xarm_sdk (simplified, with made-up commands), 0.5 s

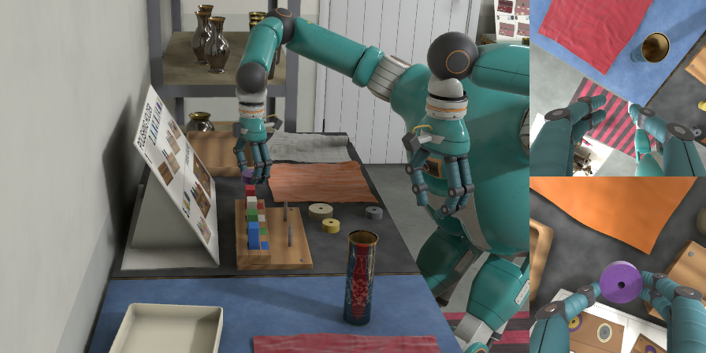R 497 -267 63, 1 0 -100, -1 100 0, 45, tips 0 -28 144, 12 35 146, -12 32 146. L 517 320 225, 0 0 -100, 0 -100 0, 31, tips 0 25 145, 12 -24 147, -12 -24 147. Base. Camera 1267 965 661, -51 -77 -38, -84 55 1
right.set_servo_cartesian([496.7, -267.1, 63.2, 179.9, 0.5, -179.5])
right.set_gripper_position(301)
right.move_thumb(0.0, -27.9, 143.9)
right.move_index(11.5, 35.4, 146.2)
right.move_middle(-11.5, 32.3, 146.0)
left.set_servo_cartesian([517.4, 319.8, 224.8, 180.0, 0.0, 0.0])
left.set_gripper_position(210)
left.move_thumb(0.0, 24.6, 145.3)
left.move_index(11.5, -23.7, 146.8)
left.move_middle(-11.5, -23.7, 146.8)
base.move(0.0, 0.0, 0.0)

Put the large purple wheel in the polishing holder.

right.set_servo_cartesian([503.7, -190.7, 103.1, 180.1, 0.4, -179.4])
right.set_gripper_position(202)
right.move_thumb(0.0, 1.7, 131.8)
right.move_index(11.5, 4.4, 137.9)
right.move_middle(-11.5, 6.4, 138.9)
left.set_servo_cartesian([517.6, 319.9, 224.5, 180.0, 0.0, 0.0])
left.set_gripper_position(213)
left.move_thumb(0.0, 25.2, 145.6)
left.move_index(11.5, -24.1, 146.9)
left.move_middle(-11.5, -24.1, 146.9)
base.move(0.1, 0.1, 0.0)
